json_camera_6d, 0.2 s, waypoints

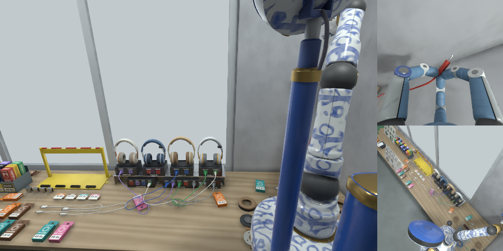R 697 -442 939, 42 -11 90, 81 -41 -43, 4, tips 0 -12 132, 6 8 131, -6 5 131. Base. Camera 784, -4 -94 -33
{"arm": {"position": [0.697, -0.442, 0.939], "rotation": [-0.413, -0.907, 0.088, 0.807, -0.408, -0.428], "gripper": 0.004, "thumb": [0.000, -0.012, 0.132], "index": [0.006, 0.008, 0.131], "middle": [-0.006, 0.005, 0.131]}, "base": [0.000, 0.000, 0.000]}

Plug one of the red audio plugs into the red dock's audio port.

{"arm": {"position": [0.696, -0.444, 0.939], "rotation": [-0.415, -0.906, 0.085, 0.806, -0.409, -0.428], "gripper": 0.000, "thumb": [0.000, -0.006, 0.129], "index": [0.004, 0.002, 0.128], "middle": [-0.003, 0.002, 0.128]}, "base": [0.000, 0.000, 0.000]}
